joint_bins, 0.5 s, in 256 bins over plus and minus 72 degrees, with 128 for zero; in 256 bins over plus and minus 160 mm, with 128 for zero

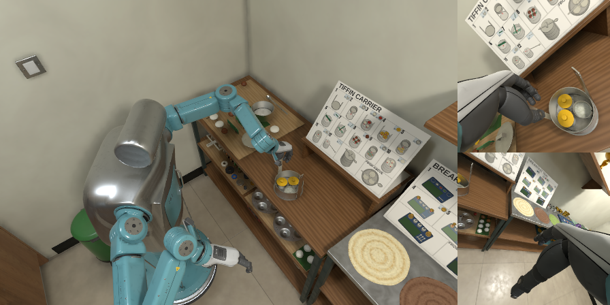R joints 64 74 -15 140 81 -102 53, 401 -313 1051, 0 0 -100, 100 0 0, 96, tips 15 -12 123, 21 106 124, 4 106 125. L joints 107 30 -97 94 58 -96 106, 602 186 931, 0 0 -100, -75 -67 0, 20, tips 15 -30 124, 23 -64 125, 6 -64 125. Torso joints 226. Base. Camera 496 -633 1947, -10 65 -75, 99 5 -9

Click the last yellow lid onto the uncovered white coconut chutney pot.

128 128 128 128 128 128 128 255 128 128 128 128 128 128 128 128 128 133 164 129 154 128 132 114 52 128 128 128 128 128 128 128 128 128 128 128 128 128
